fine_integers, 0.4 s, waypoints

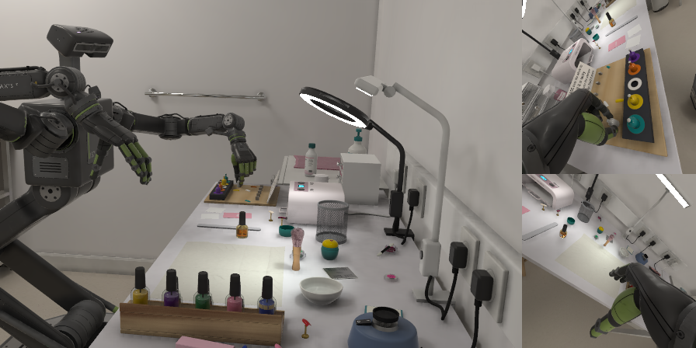R 342 -477 204, 0 0 -100, 100 0 0, 96, tips 15 -12 123, 21 106 124, 4 106 125, -13 107 122, -28 104 102. L 504 283 32, 0 1 -100, -51 86 1, 4, tips 15 -33 124, 16 -61 125, 6 -43 74, -10 -40 66, -21 -39 60. Base. Camera 741 -1560 455, -9 97 -21, 100 9 3
34213,-47695,20350,-22198,-22207,-15,9600,1494,-1203,12307,2111,10564,12424,395,10632,12533,-1255,10668,12163,-2815,10435,10223,50418,28261,3189,-8262,30276,183,398,1514,-3325,12449,1552,-6106,12549,624,-4340,7399,-967,-4012,6598,-2145,-3917,5952,0,0,0

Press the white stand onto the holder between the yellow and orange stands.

34210,-47699,20350,-22204,-22212,-13,9600,1492,-1200,12307,2112,10562,12425,393,10631,12533,-1256,10665,12164,-2816,10434,10224,50432,28245,4215,-8262,30278,185,0,1643,-5028,11875,1852,-4506,11949,629,-4357,6890,-962,-4012,6074,-2044,-4021,5527,3,12,-1
